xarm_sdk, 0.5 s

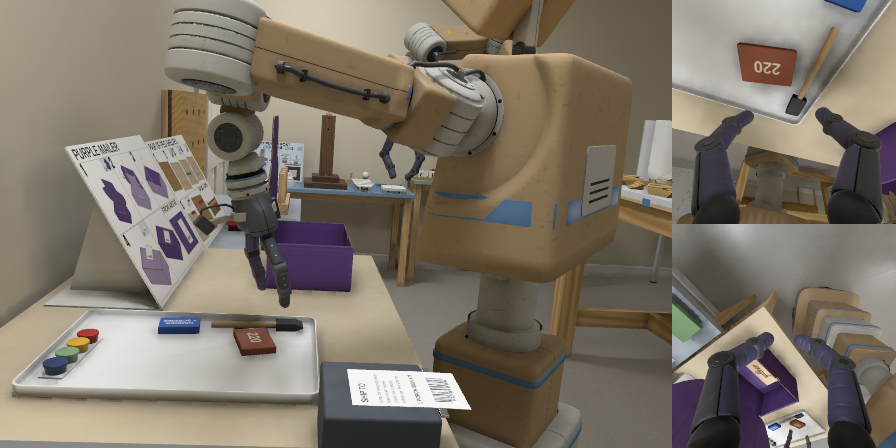R 370 -235 211, 0 0 -100, -100 -5 0, 23, tips 0 -20 146, 0 19 146. L 246 338 79, -15 -21 -97, 90 -44 -5, 74, tips 0 46 147, 0 -44 147. Base. Camera -312 954 346, 58 -79 -19, -80 -60 6
right.set_servo_cartesian([369.6, -234.6, 210.6, 180.0, 0.2, -87.0])
right.set_gripper_position(155)
right.move_thumb(0.0, -20.2, 146.3)
right.move_index(0.0, 19.4, 146.2)
left.set_servo_cartesian([246.2, 337.9, 78.7, -177.3, 14.6, 64.7])
left.set_gripper_position(496)
left.move_thumb(0.0, 45.7, 146.6)
left.move_index(0.0, -44.5, 147.5)
base.move(0.0, 0.0, 0.0)

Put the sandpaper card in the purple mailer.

right.set_servo_cartesian([369.9, -234.8, 210.5, 180.0, 0.2, -86.9])
right.set_gripper_position(157)
right.move_index(0.0, 19.8, 146.3)
left.set_servo_cartesian([245.4, 364.5, 71.6, -178.7, 14.2, 60.1])
left.set_gripper_position(587)
left.move_thumb(0.0, 52.2, 146.3)
left.move_index(0.0, -51.6, 146.7)
base.move(0.2, 0.0, 0.0)
